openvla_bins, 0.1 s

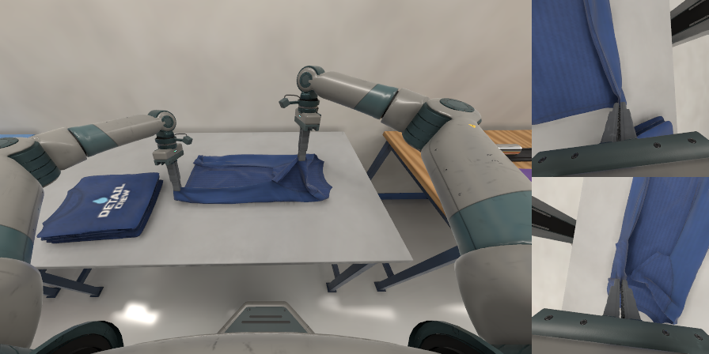R 135 -77 674, -1 85 52, -12 -52 85, 4. L -359 42 719, 0 91 41, 0 41 -91, 3. Base. Head 0 48. Camera 1433, 0 -67 -75

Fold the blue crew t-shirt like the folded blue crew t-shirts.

128 125 139 130 122 125 8 128 128 132 124 128 128 7 128 128 128 128 128
